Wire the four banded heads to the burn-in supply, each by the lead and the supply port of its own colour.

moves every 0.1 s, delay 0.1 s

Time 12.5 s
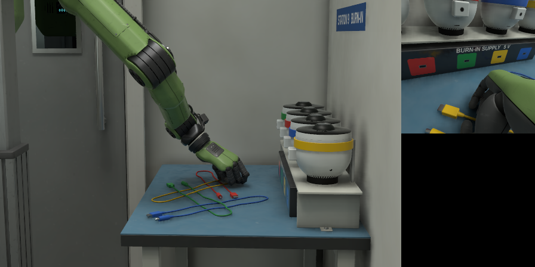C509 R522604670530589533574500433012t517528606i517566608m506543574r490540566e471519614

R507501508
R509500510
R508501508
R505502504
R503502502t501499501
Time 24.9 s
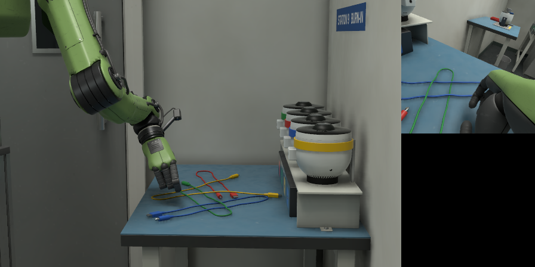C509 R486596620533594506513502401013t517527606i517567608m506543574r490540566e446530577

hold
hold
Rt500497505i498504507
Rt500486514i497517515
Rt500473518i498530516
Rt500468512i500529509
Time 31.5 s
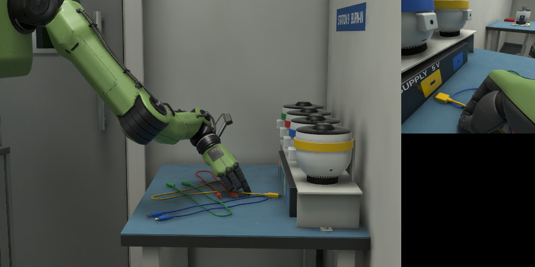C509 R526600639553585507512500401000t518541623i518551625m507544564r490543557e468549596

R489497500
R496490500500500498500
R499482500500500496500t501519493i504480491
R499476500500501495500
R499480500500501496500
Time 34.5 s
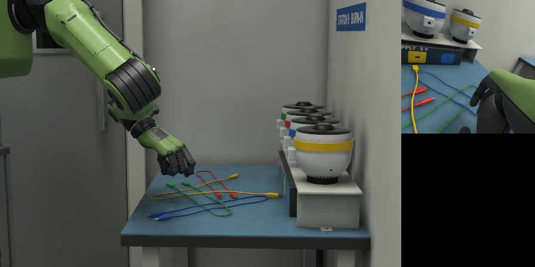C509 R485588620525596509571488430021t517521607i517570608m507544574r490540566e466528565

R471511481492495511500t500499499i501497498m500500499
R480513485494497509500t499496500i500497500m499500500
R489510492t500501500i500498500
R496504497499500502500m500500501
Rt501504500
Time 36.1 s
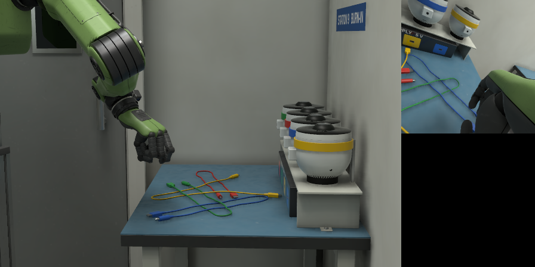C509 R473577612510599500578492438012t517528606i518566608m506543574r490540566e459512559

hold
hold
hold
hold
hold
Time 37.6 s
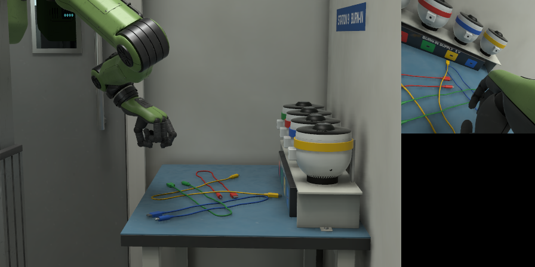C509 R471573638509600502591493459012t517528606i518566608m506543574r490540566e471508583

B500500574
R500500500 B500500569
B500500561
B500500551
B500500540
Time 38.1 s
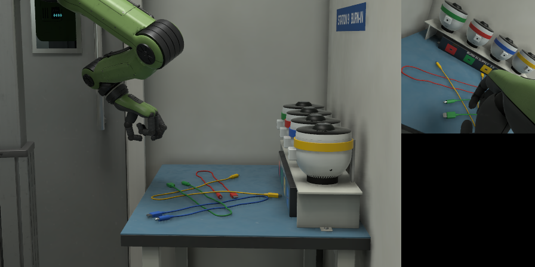C509 R462573665508600504598492484012t517528606i518566608m506543574r490540566e476508611

R500500499 B500500527
B500500512
B506500496
B520500479
R500500500 B536499463
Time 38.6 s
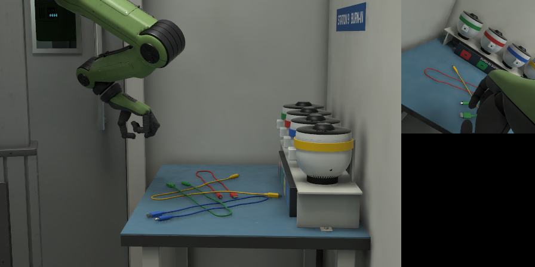C509 R458573672508600505599493492012t517528606i518566608m506543574r490540566e476508620

B543498455
B540498458
B528499472
B511500488
B500500491
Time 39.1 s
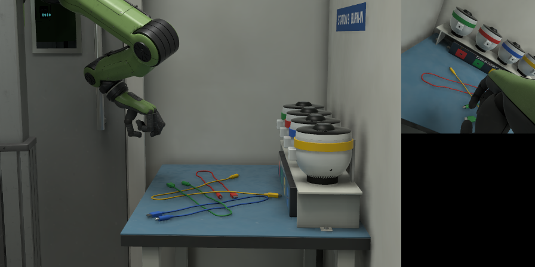C509 R461573680509600503597492479012t517528606i518566608m506543574r490540566e473507624

B498500480
B499500464
B500500451
B500500440
R500500498 B500500432
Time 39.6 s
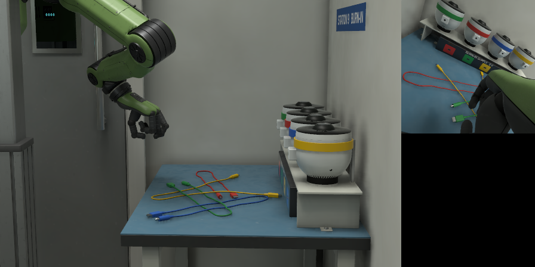C509 R465573669509600503595492469012t517528606i518566608m506543574r490540566e471507614

B500500427
B500500424
B500500425
B500500428
B500500434
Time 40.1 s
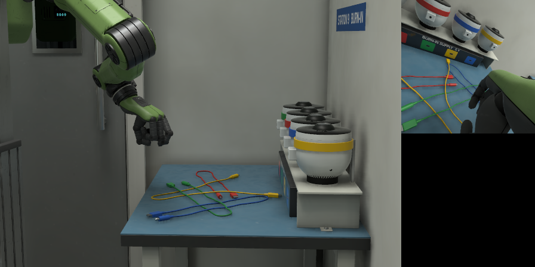C509 R470573641509600501583493445012t517528606i518566608m506543574r490540566e461507586

B500500442
B500500452
B500500464
B500500478
R501500501
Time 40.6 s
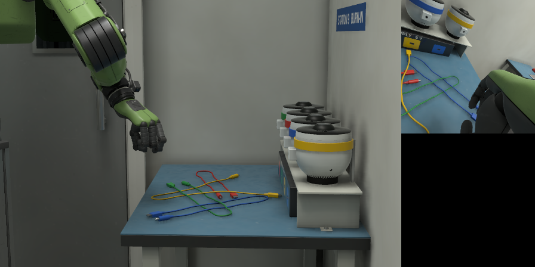C509 R468573620509600499570493429012t517528606i518566608m506543574r490540566e449507568

R501500502
hold
hold
hold
R501501500500501499500
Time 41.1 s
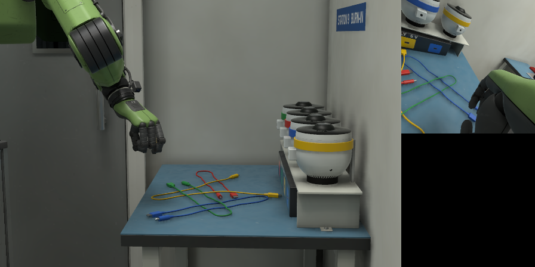C509 R468573619509600499569493428012t517528606i518566608m506543574r490540566e447507567

R509504504501505497500
R518508508503509494500
R529513513505516491500
R538516515506521488500
R542517517507523488500
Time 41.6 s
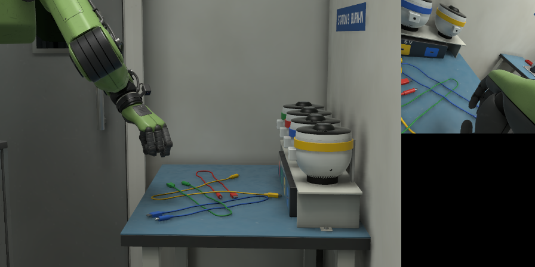C509 R476577622517598501558491419012t517528606i518566608m506543574r490540566e447514572

R543516518507523488500
R542516518507524489500
R541515517506525489500
R539514517506525490500
R536514516505525492500
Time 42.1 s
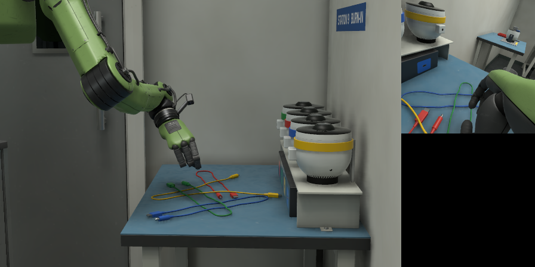C509 R499586632538592500515494401012t517528606i518566608m506543574r490540566e450530591

R528513514504523494500
R520512511502520496500
R513510507501516498500
R509508505500512499500
R504504503500506500500
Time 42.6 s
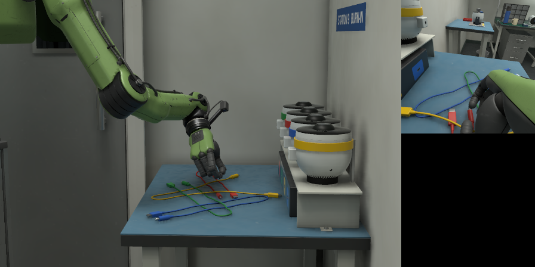C509 R513593638545589488475500403012t517528606i518566608m506543574r490540566e455537613

hold
R499500500500500500500
hold
R501499500
R508493498500496499500
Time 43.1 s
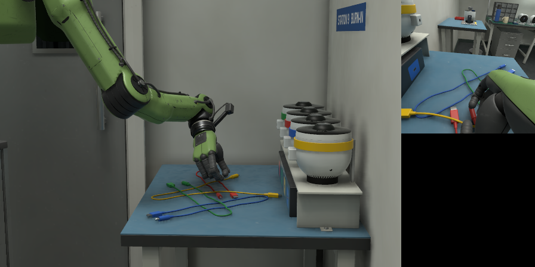C509 R514594639544589486469500405012t517528606i518566608m506543574r490540566e456537616

R516488495500492498500
R528489490500486497500
R537493487499480497500
R535500487499479499500
R528506489499481500500
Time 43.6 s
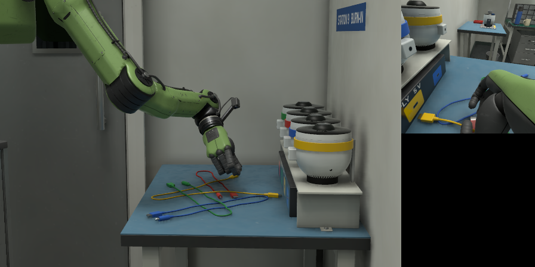C509 R526590636549587495489500401012t517528606i518566608m506543574r490540566e460532609

R519510492500485500500
R511510495500488501500
R505506497500493501500
hold
hold
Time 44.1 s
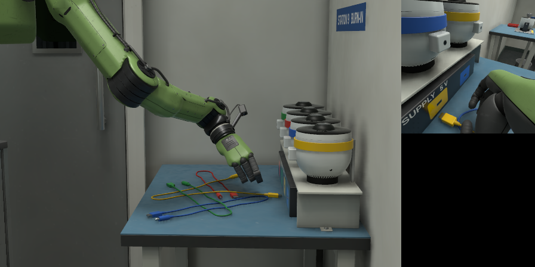C509 R535594633548588506514499401012t517528606i518566608m506543574r490540566e462529604

hold
R508508500500507502500
R516515500500512505500
R518518501500509507500
R516518501500503508500
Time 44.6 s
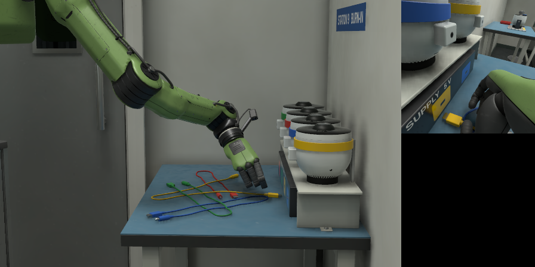C509 R540598632544590502504500400012t517528606i518566608m506543574r490540566e463530611

R511515500500500507500
R505511499500500506500
R501507500
R500504500500499502500
hold
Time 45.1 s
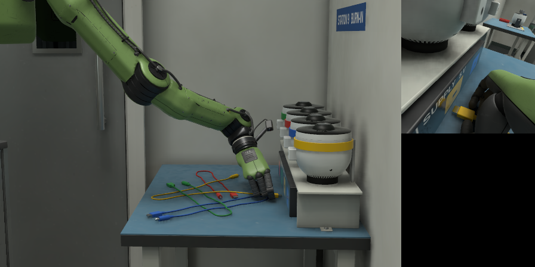C509 R543605632535594501503500400012t517528606i518566608m506543574r490540566e467530624

Rt500499501
hold
Rt500504501i500495500
hold
hold
Ri500495500
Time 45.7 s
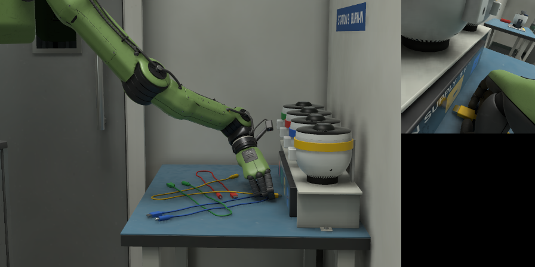C509 R543605633534594501504500400008t518530606i518563608m506543574r490540566e467530624

Rt500502500
R499503498t500502500i501495500
Rt500500499i500498499r500500499
Rt500505497i501495497m500500498r500500497
Rt500509496i501492496m501500497
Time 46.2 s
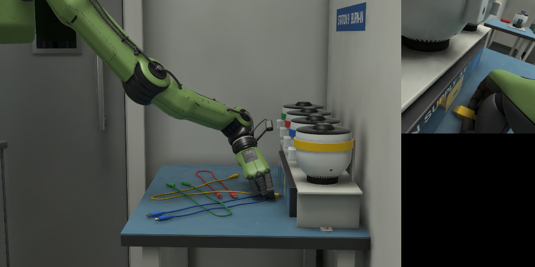C509 R543605633534594501504500400005t518532606i518560608m506543574r490540566e467530624

Rr500500497
R499500499500500499500t501510496i502490496m500500497r500500497
R499498499500501498500m500500497
R500494499500501497500m500500497r500500497
R500489499500501495500t500508497i501491496m500500497r500500497
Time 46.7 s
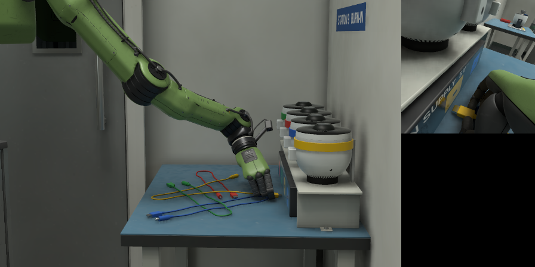C509 R543604633535594501503500400004t518533606i519560608m506543569r490540561e467530623

R499485500500501494500t500504498i500494497m500500497
R499482501500501494500t500503499i500495498m500500497r500501497
R500481500500500494500m500500497
R500482500500500494500m500501498
R500486500500501495500i501495497m500501498r500501499
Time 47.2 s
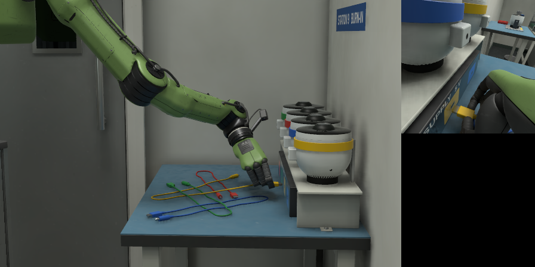C509 R543596633544590501502500400004t518533606i518560608m507543565r490541557e466529616

R500489500500501497500
R500493500500500498500
R500497500500500499500
hold
hold
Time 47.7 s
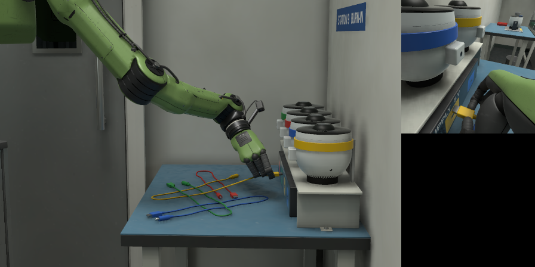C509 R544591632549587500501500400004t518533606i518560608m506544563r490542556e466528613

hold
R490508500499502503500
R483516499498504506500
R491517498499505505500
R503514498501505503500
R506509498
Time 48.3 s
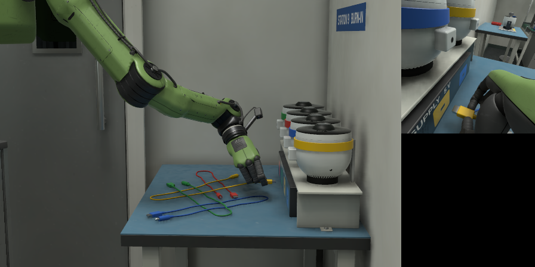C509 R539596632544590497496498400004t518533606i518560608m506544563r490542556e465530616

hold
hold
hold
hold
R506499500500500501500
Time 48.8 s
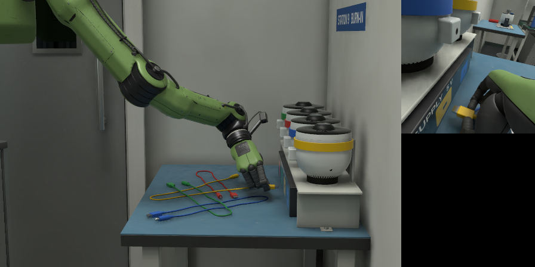C509 R541599631543590497494499400004t518533606i518560608m506544563r490542556e466530618

R511499499
R510499499500500501500
R506499500500500501500
R504499500
R503499500
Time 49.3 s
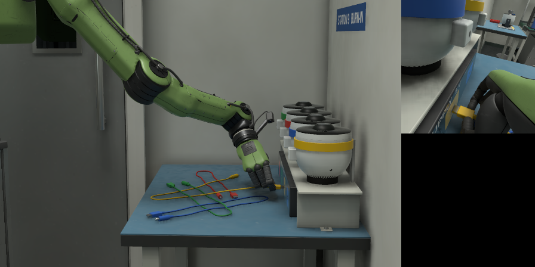C509 R545599631541591497494499400004t518533606i518560608m506544563r490542556e468529622

R503499500500500500500
Rt501505498i501494497m500501500r500501499
Rt501506497i501493496
R501500500t502507497i502492496
Rt502510495i502489494r500500501
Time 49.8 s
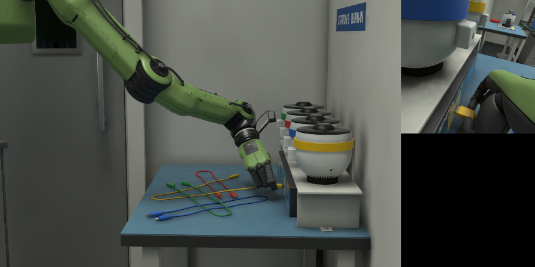C509 R545598631541591497494500400004t517533606i518560608m506545563r490543555e469529622

Rt503518491i504482489m500499501
Rt504523486i505478484
hold
Rt504525484i506476483m500500499
R502500500r500500499
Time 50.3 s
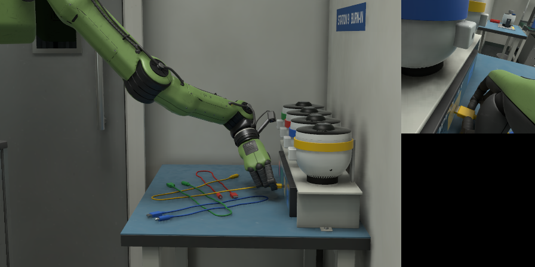C509 R545598631541591497494500400004t518533606i518559608m507544564r490543556e469529622

Rm500501499
R504499500
R506499500500500501500
R508499500
R509499500501499501500
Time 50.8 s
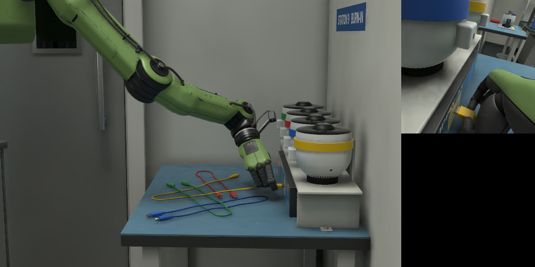C509 R545598631540591497494499400004t517533606i518559608m506545562r490543555e469528623

R510499500
R508499501
R507498501
hold
hold
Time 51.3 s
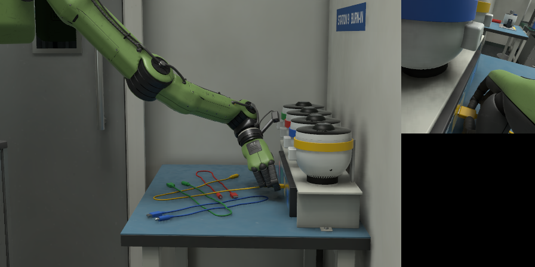C509 R547598631539592498494500400003t515535606i518559608m506545562r490543555e470528625

R504498501500500500500
R502498501
R500499501
R499498501
R499498501
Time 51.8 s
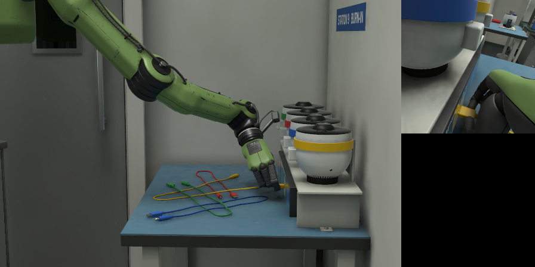C509 R547598631539592497494499400003t516535606i518559608m506545562r490543555e470528624

R499499501500500500500
hold
hold
Rt502513493i503487492
Rt499500500i500499500
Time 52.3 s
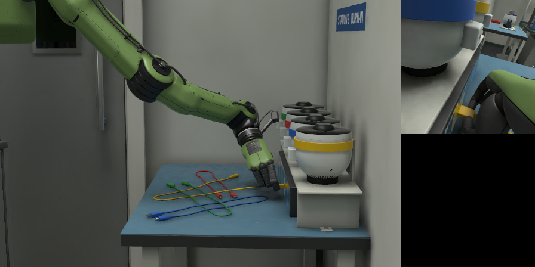C509 R547598631539592497494499400003t517534606i518559608m506545562r490543555e470528624

Rt500498500i500501500
R500499500t500497500i500502500
Rt500496500i500503499
Rt500494501i499506499m500499503r500499503
Rt500496500m500499506r500498506
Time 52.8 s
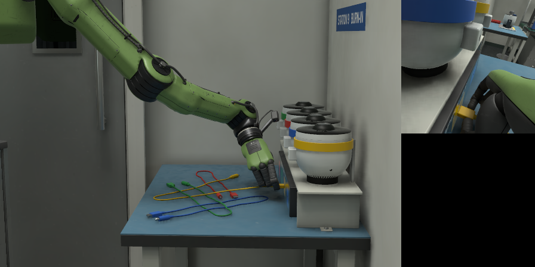C509 R547598631539592497494499400008t517531606i518562608m506545562r490543555e470528624

Rt500499500i499503500r500498508
R499498500m500500506r500498506
R498495500499500500500i500499500m500500506r500499504
R496492500498500500500m500499505r500500502
R492490501497500499500r500500502
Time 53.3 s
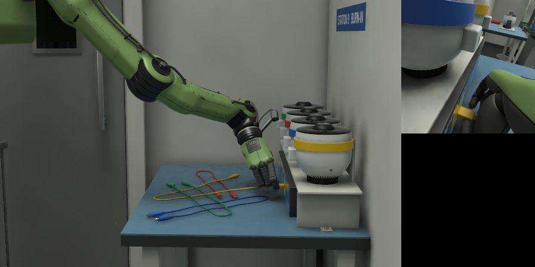C509 R547597631540592496494499400013t517528607i517567608m506544571r490540564e470528623

R487487501497500498500
R482484501496500498500
R483487501497500499500
R491494501
hold
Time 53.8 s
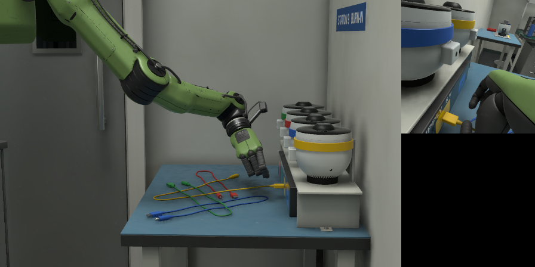C509 R540590631542590491494493400012t517528607i517566608m507543574r490540566e467529616

R501500500500500500500
hold
R497498498498497501500
R492496496496493504500
R486495493492487508500
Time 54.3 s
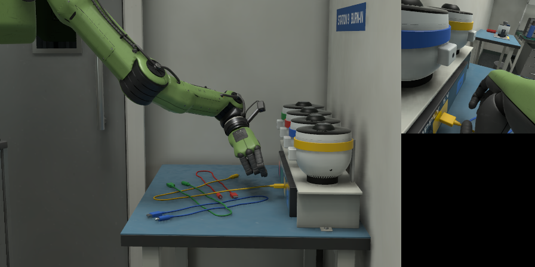C509 R539590631542591491496492400012t517528607i517566608m507543574r490540566e467529615

R480494490489480512500
R476495488487477514500
R474496487486476515500
R475497487486477516500
R474498487486477516500
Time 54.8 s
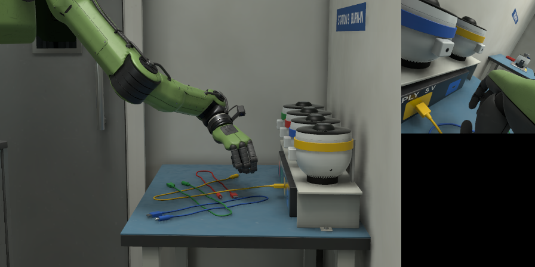C509 R528587625526595484534475409012t517528607i517566608m507543574r490540566e463526601

R474499486486477516500
R473500486486478517500
R472501485486479517500
R471502484486479517500
R470503484487479518500
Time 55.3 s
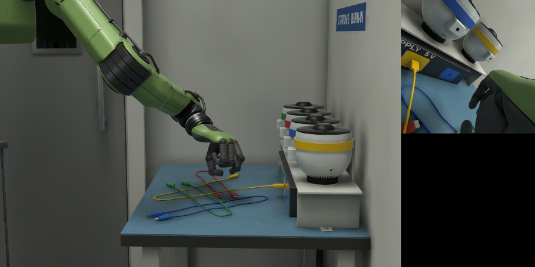C509 R513587616507594465575472440012t517528607i517566608m507543574r490540566e459520587

R469503483486479519500
R470503483487481518500
R472502484489483516500
R476502487491486513500
R481502490493489511500
